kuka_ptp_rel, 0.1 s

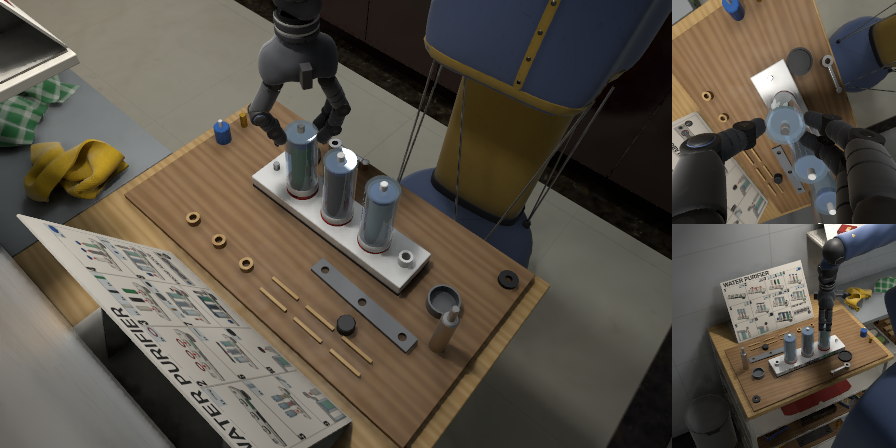R joints 129 36 -118 124 -69 24 31, 622 -151 190, 0 0 -100, -81 58 1, 45, tips 0 -35 176, 15 34 178, -15 32 177. Torso joints 574. Camera 1069 230 760, -48 -32 -82, -60 80 4

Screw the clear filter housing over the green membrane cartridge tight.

PTP_REL {A1 -0.35, A2 0.42, A3 0.56, A4 0.21, A5 -0.32, A6 -0.36, A7 10.47}
GRIP(30.6)
